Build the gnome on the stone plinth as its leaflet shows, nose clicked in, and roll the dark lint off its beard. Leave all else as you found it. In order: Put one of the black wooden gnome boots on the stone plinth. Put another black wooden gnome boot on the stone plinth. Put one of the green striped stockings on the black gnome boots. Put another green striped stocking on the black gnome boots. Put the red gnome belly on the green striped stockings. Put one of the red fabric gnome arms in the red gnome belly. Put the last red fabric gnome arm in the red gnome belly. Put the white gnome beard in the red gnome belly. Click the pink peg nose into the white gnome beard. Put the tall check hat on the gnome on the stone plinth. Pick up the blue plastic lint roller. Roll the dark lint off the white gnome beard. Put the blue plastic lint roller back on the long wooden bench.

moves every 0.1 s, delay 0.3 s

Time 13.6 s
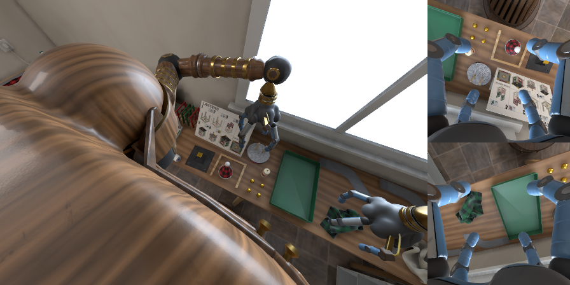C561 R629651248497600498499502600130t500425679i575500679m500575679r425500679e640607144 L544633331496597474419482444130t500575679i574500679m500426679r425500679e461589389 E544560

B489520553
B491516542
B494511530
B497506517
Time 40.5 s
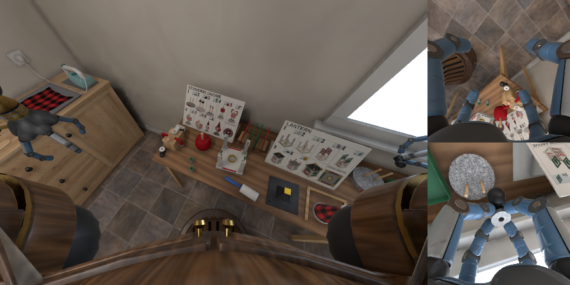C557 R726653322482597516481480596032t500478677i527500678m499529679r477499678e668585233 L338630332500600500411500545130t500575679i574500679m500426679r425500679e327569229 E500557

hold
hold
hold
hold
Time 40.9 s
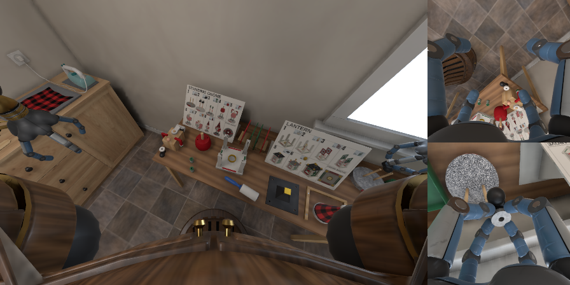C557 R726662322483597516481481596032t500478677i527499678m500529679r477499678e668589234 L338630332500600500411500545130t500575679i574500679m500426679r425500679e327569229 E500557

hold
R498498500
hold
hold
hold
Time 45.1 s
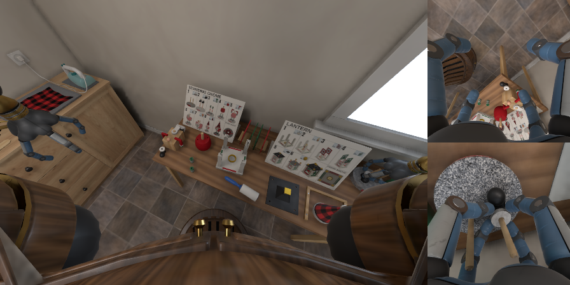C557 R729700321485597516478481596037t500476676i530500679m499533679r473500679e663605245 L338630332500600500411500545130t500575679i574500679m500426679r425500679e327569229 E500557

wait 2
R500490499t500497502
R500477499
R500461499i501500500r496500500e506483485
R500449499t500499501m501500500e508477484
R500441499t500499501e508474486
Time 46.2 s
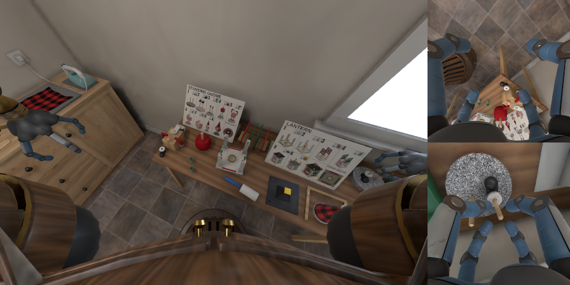C557 R730679321486598516479481596042t500470679i531500679m500532679r469500679e666596237 L338630332500600500411500545130t500575679i574500679m500426679r425500679e327569229 E500557

R499436500e506468498
R496435500e505469499
R491437501e504470499
R479442504500500500500e503474495
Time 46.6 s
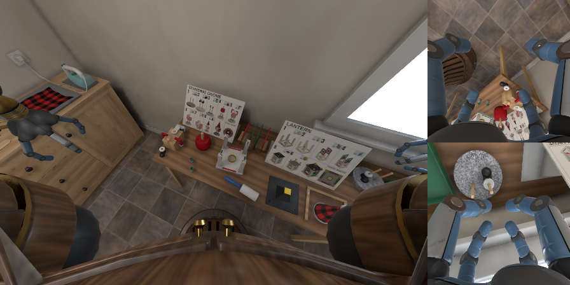C557 R730651320486598517478480596043t500469679i531500679m500532679r469500679e669583232 L338630332500600500411500545130t500575679i574500679m500426679r425500679e327569229 E500557

R466450507e500479488
R454463510500501500500e499488486
R445476512500501500500e498494485
R439489513500500500500e498502488
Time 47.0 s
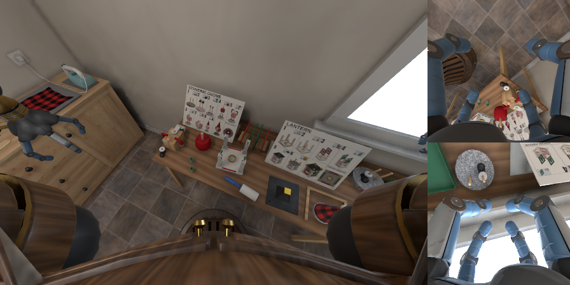C557 R725624322486598517478480595043t500469679i531500679m500532679r469500679e670570229 L338630332500600500411500545130t500575679i574500679m500426679r425500679e327569229 E500557

R438495514500500500500e498506491
R438500515500501500500e499506496
R438500514500501500500e500504501
R437500514501500500500e500504503
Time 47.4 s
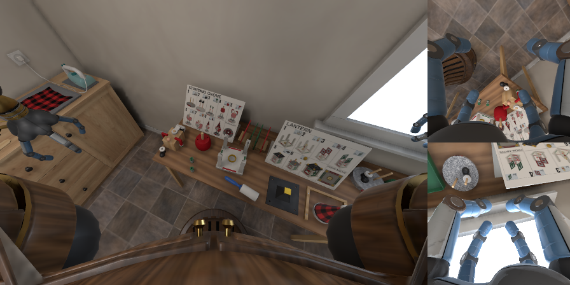C557 R702613327489598517479481596043t500469679i531500679m500532679r469500679e670566222 L338630332500600500411500545130t500575679i574500679m500426679r425500679e328569229 E500557

R437500514501500500500e501503507
R438500514500500500500e502499514
R437500514500500500500e503499518
R437500514e503498522
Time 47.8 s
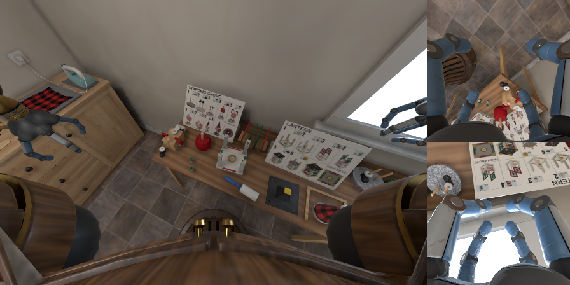C557 R675613334491598517480481596043t500469679i531500679m500532679r469500679e670568221 L338630332500600500411500545130t500575679i574500679m500426679r425500679e328569229 E500557

R437501514500501500500e503497528
R438499514e502495534
R438500514501500500500e501495538
R438500514501500499500e500494543
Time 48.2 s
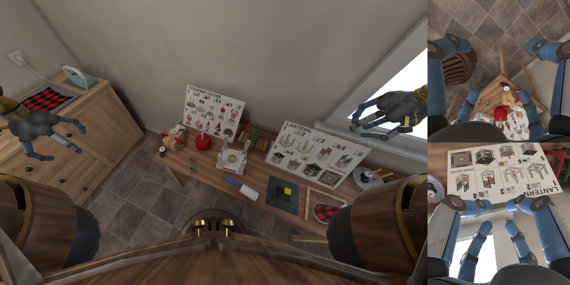C557 R648613340493598517480482596043t500469679i531500679m500532679r469500679e671567228 L338630332500600500411500545130t500575679i574500679m500426679r425500679e328569229 E500557

R438500514e499491548
R438499514500500500500
R438500513500501500500
R438500513500501499500e488492560
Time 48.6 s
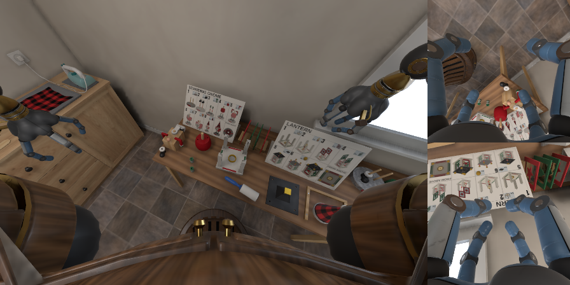C557 R621612347496598518481482597043t500469679i531500679m500532679r469500679e672563244 L338629332500600500411500545130t500575679i574500679m500426679r425500679e328569229 E500557

R439499514e483489562
R439499514501500499500e478489563
R439500513e473489562
R439500512500500500500e467488562
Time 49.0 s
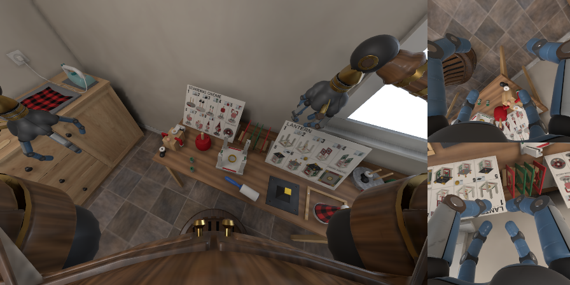C557 R594612353499598517482483597043t500469679i531500679m500532679r469500679e668558269 L338630332500600500411500545130t500575679i574500679m500426679r425500679e328569228 E500557

R440499513500501499500
R440500513
R440502512501500500500e455494554
R440506510501500499500
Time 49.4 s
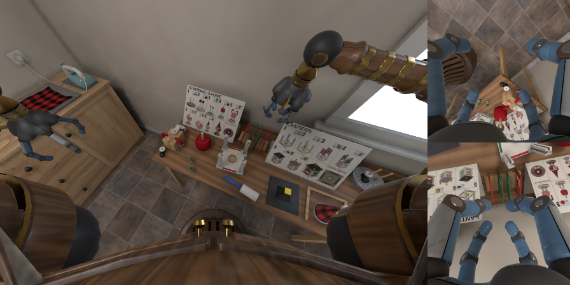C557 R567612360501598517482483597043t500469679i531500679m500532679r469500679e657552297 L338630332500600500411500545130t500575679i574500679m500426679r425500679e328569228 E500557

R440509508501501499500
R441513507e446504543
R442516506501500500500e445505538
R443521503501500499500e443509535
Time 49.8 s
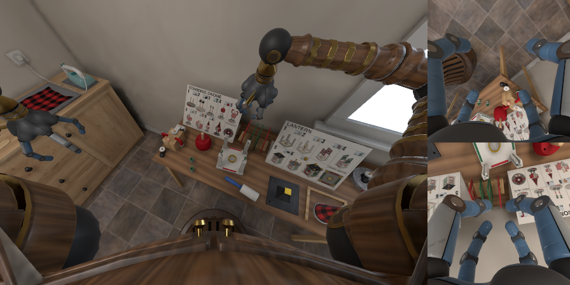C557 R540614366503598517483483597043t500469679i531500679m500532679r469500679e637549322 L338630332500600500411500545130t500575679i574500679m500426679r425500679e328569228 E500557

R444525501e444513530
R446529499501500500500e445515525
R448531498501501500500e446518521
R448532498501501500500e444521518
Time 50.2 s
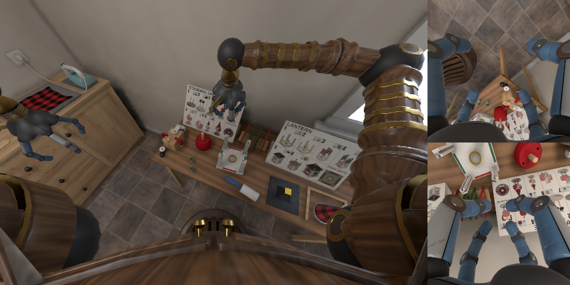C557 R513622369506598517484484597043t500469679i531500679m500532679r469500679e612551339 L338630332500600500411500545130t500575679i574500679m500426679r425500679e328569228 E500557

R449534497501500500500e444523515
R449534496501500500500e443520510
R449534496500500500500e443522506
R449532498501500500500e444520503
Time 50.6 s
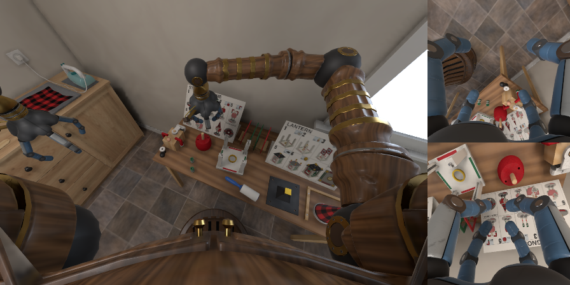C557 R489636369508598517485484598043t500469679i531500679m500532679r469500679e588559349 L338631332500600500411500545130t500575679i574500679m500426679r425500679e329569227 E500557

R449534497501500500500e443522499
R449535497501500500500e442526495
R448531498501500500500e441522491
R449534497501501500500e441521488
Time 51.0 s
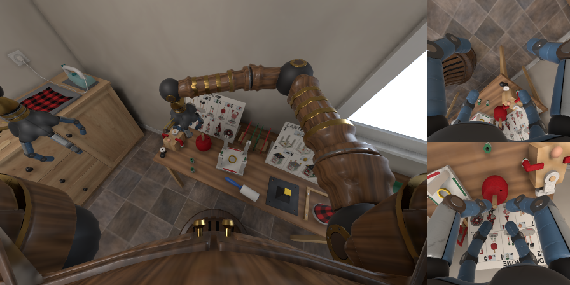C557 R466651368510598517486484598043t500469679i531500679m500532679r469500679e562568352 L338631332500600500411500545130t500575679i574500679m500426679r425500679e329569227 E500557

R449534497501501500500e441522483
R449533498501500500500e440522478
R450532498e439520474
R454531498502500500500e442519470
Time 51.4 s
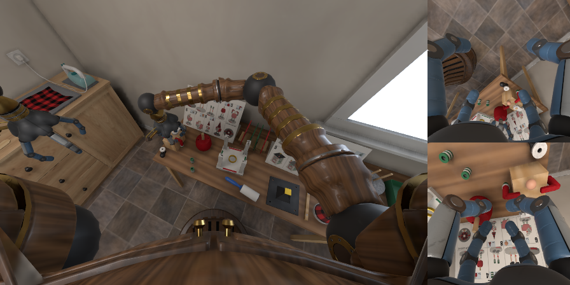C557 R443666367513598517487485598043t500469679i531500679m500532679r469500679e536576349 L339630332500600500411500545130t500575679i574500679m500426679r425500679e329569228 E500557

R459526499e447517468
R470519499
R482512499501500501500
R493506500
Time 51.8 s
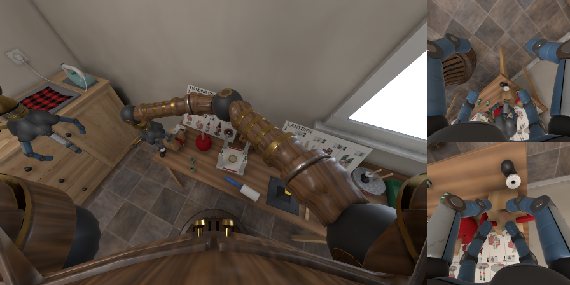C557 R420680366515597517487485598043t500469679i531500679m500532679r469500679e510585338 L339630332500600500411500545130t500575679i574500679m500426679r425500679e329569228 E500557

hold
R502499501
hold
R501500499t500499500i501500500
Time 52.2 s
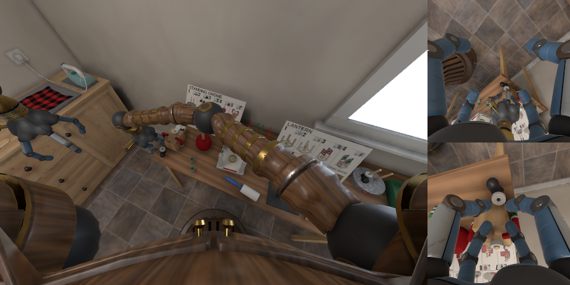C557 R411687366516597517488485598043t500469679i531500679m500532679r469500679e498589329 L339630332500600500411500545130t500575679i574500679m500426679r425500679e330568228 E500557

R502506501
R504514503
R505524506
R507530507501501501500
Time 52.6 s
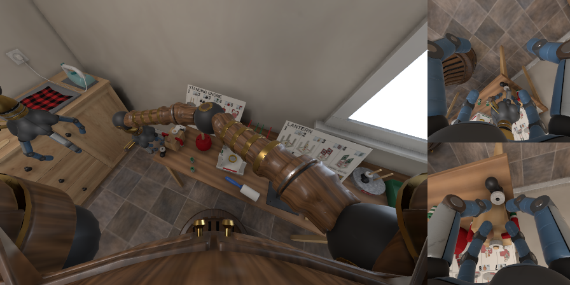C557 R410687366515597517488484598043t500469679i531500679m500532679r469500679e498589329 L339630332500600500411500545130t500575679i574500679m500426679r425500679e329569228 E500557

R507529505
R506523502
R505517500
R504512499e492505491
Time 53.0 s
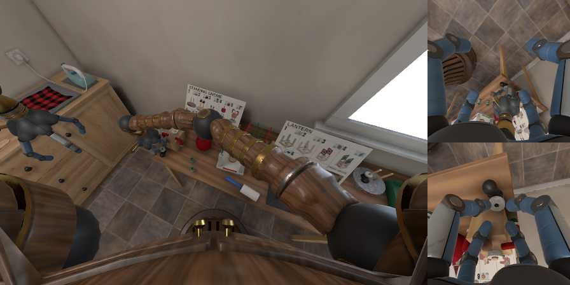C557 R412697369515597517488484598044t500468679i532500679m500532679r469500679e497595326 L339630332500600500411500545130t500575679i574500679m500426679r425500679e329569228 E500557

R503506499
Rt500500501i497500500m500496500r503500500
Rt500502501i495500500m500494499r505500500
Ri495500500m500494500r505500500
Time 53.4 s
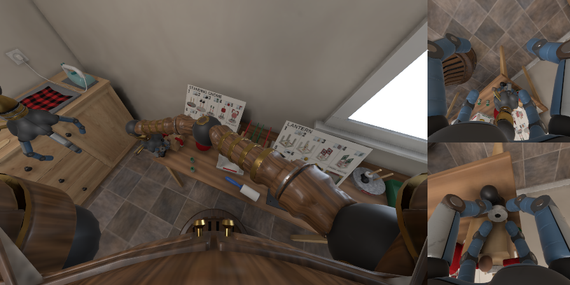C557 R414705370515597517489484598042t500470678i532500679m500532679r469500679e496599324 L339630332500600500411500545130t500575679i574500679m500426679r425500679e329569228 E500557

Rt500496502i495500500m500494500r505500500
Ri495500500m500499500r505500500
Rt500497502i498500499m500498499r502500499
Rt500501500i494501496m500493496r507500496
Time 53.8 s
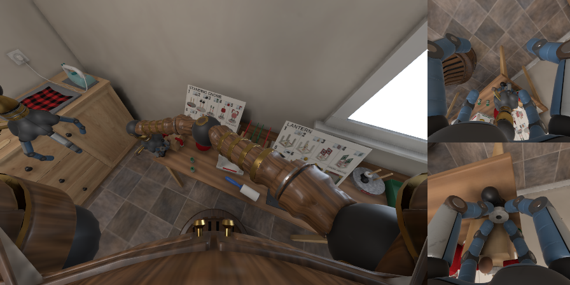C557 R413706370514597517488484598033t500475677i528500679m500527679r473500679e495599324 L339630332500600500411500545130t500575679i574500679m500426679r425500679e329569228 E500557

Rt500505499i488501494m500487494r512500494
Rt500506497i485500492m500485492r515500492
Ri486500493m500485493
hold
Rm500486493r513499493
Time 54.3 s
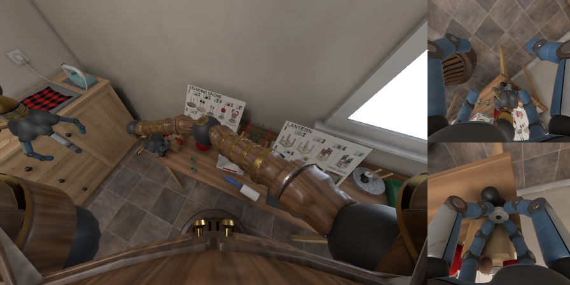C557 R414706370514597518488484598030t500475677i525500678m500525679r475500679e496599324 L339630332500600500411500545130t500575679i574500679m500426679r425500679e329569228 E500557

hold
R502499499
R500490499
R497478498
R495466496500500500500t500504499i492500496m501492496r509500496
R495460495
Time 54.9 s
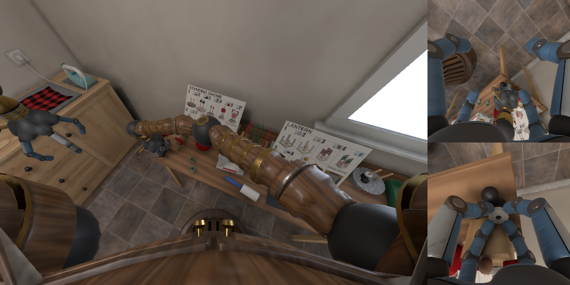C557 R414706370514597518488484598030t500475676i525499678m500524678r475499678e496599324 L339630332500600500411500545130t500575679i574500679m500426679r425500679e329569228 E500557

R495465497t500505498i491500496m501491496e495481503
R497475497t500507497i489500495m501490496r511501495
R499486498t500506498i491500496m501492497r510500496
Rr509500496
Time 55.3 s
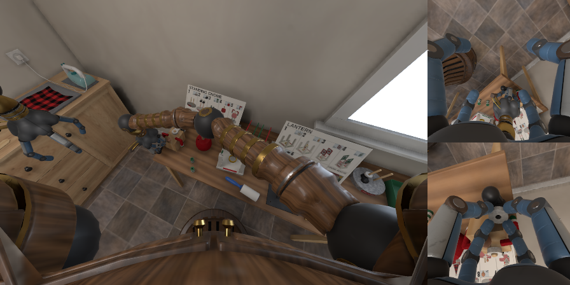C557 R411691369514597518488483598030t500474677i525499678m500524678r475499678e498593328 L339630332500600500411500545130t500575679i574500679m500426679r425500679e329569228 E500557

hold
Rt500505497
hold
hold
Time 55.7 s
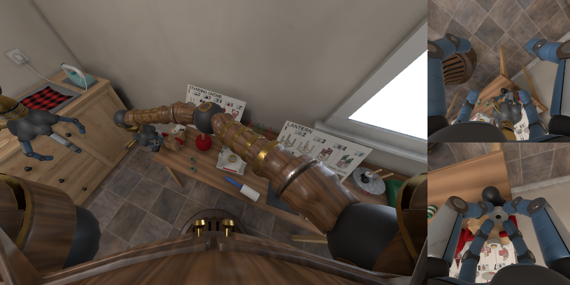C557 R410687369514597518488484598030t500474678i525499678m500524679r475499679e498589329 L339630332500600500411500545130t500575679i574500679m500426679r425500679e329569228 E500557

R502499498
hold
R502499498
hold
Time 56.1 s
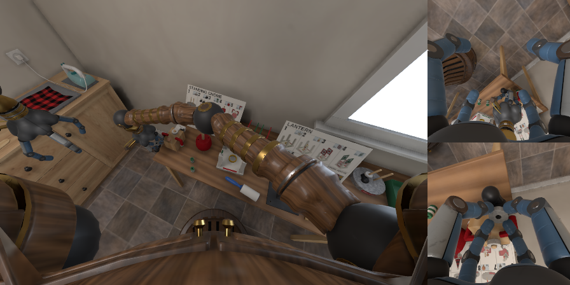C557 R410687369514597518488484598030t500474677i525499678m500524679r475499679e498589329 L339630332500600500411500545130t500575679i574500679m500426679r425500679e329569228 E500557

Ri492499496
hold
R502494499
R502484499
R501471499
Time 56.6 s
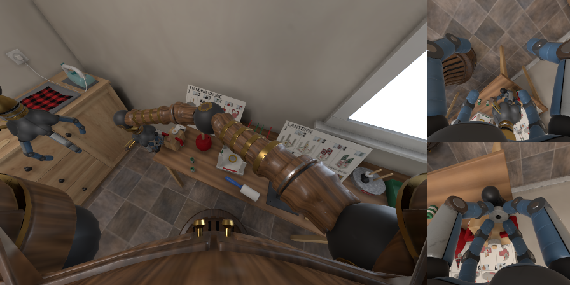C557 R410687368514597518488484598030t500474677i525499678m500524679r475499679e498589329 L339630332500600500411500545130t500575679i574500679m500426679r425500679e329569228 E500557

R502457499
R502446499t500507497i491499496r510499495e502472508
R501440498t500508496i490499495m501490495r511499494e499468506
R503437499t500509496i488499495m501489495r513499494e500468505
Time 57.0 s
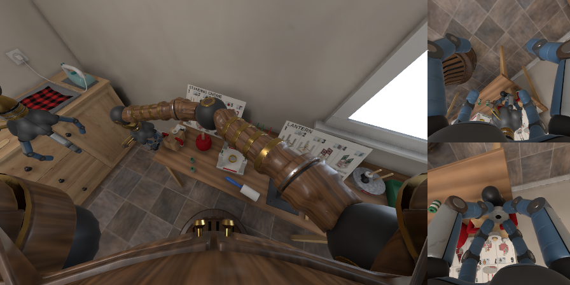C557 R411678368514597518488484598030t500474677i525499678m500524679r475499679e500586331 L339630332500600500411500545130t500575679i574500679m500426679r425500679e329569228 E500557

R506437499t500509495i488499494m501488494e505468506
R515440500e512469509
R528445500e524473514
R542453502e537476518
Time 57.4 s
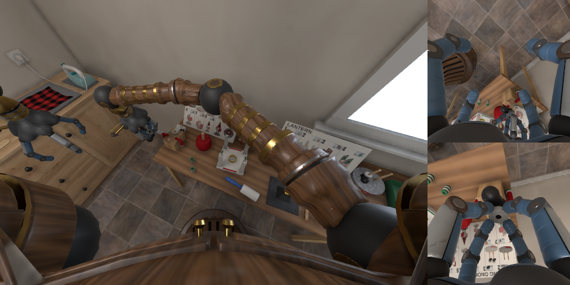C557 R411652368514597518488483598030t500475677i525499678m500524679r476499678e504573336 L339630332500600500411500545130t500575679i574500679m500426679r425500679e329569228 E500557

R554471502499500499500e547485519
R560482503499499499500e553491519 Le500502503
R563492503e555495516
R564497502r513498494e557499513
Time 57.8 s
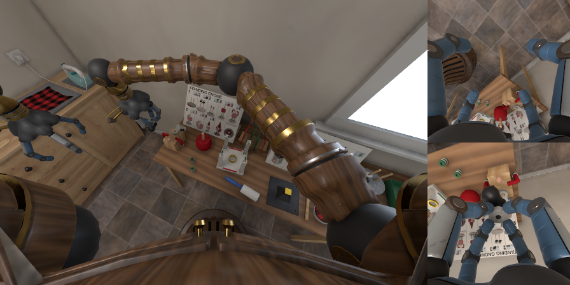C557 R425630369513597519488483598030t500475677i525499678m500524678r476499679e517559344 L339630332500600500411500545130t500575679i574500679m500426679r425500679e329568228 E500557

R565501502498500499500e557502509
R564499503e558498505
R565501503e556502502
R565499503499500499500e556501499
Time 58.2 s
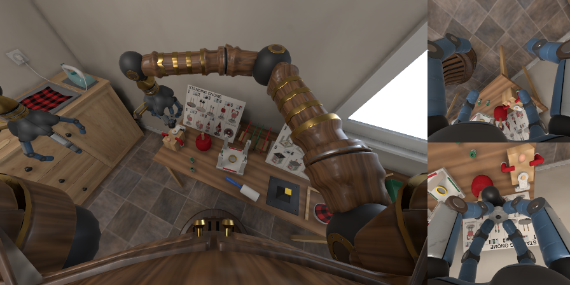C557 R452628370513597519487483598030t500475677i525499678m500524678r476499679e544557351 L339630332500600500411500545130t500575679i574500679m500426679r425500679e329570227 E500557

R565500502e556501495
R564500502499499499500e556498491
R564500502e557498487
R564499503t500510495i488499495m501489495r513498493e556499484
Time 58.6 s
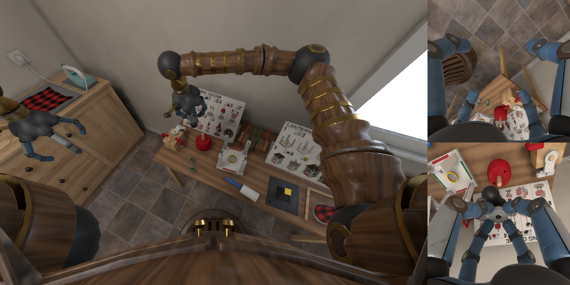C557 R479629372513597518486483598030t500475677i525499678m500524678r476499679e571557352 L339631331500600500411500545130t500575679i574500679m500426679r425500679e329570227 E500557

R564500503e554500481
R564499503499500499500e555498477
R564500502e553502474
R564499502e550501471
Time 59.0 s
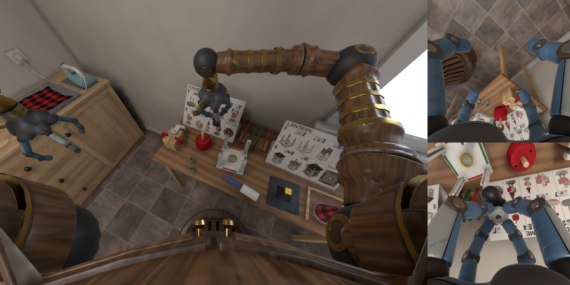C557 R507627373513597518485484597030t500475677i525499678m500524679r476499678e598555346 L338630332500600500411500545130t500575679i574500679m500426679r425500679e329569227 E500557

R563500503500499500500e549499467
R563500503e545499465
R564499502499500499500e543499463
R563499502e538500463
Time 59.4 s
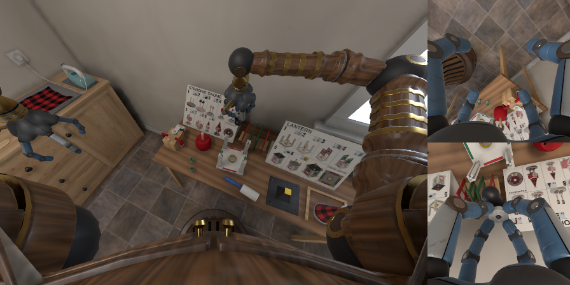C557 R535627374513597518484484597030t500475677i525499679m500524679r476499678e622555333 L338630332500600500411500545130t500575679i574500679m500426679r425500679e328569227 E500557

R563500502500500499500e536500461
R563500502e533500460
R563500503500499500500e530500459
R564499503e527501459
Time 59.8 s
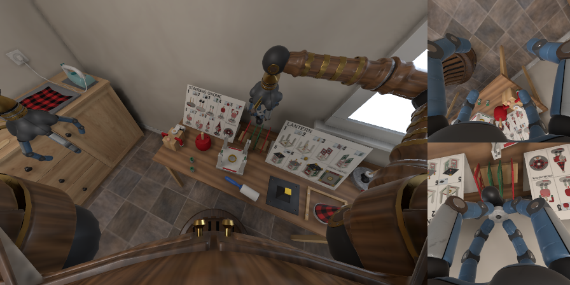C557 R562627376513598517483485597030t500475677i525499679m500524679r476499678e643554316 L338630332500600500411500545130t500575679i574500679m500426679r425500679e328569228 E500557

R564499502e523501461
R563500499500500499500e521501461
R563500496e518502462
R563499493e517503460
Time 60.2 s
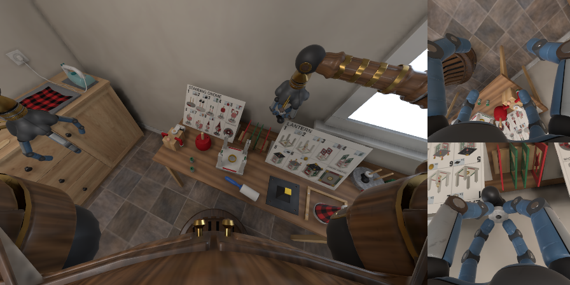C557 R590627377513598517482485597030t500475677i525499679m500524679r476499678e657555297 L338630332500600500411500545130t500575679i574500679m500426679r425500679e328569228 E500557

R562499490500499499500i488499494m501490495r512498494e515502460
R561500486e513499459
R561500482e511501459
R560499479500500500500e509501459
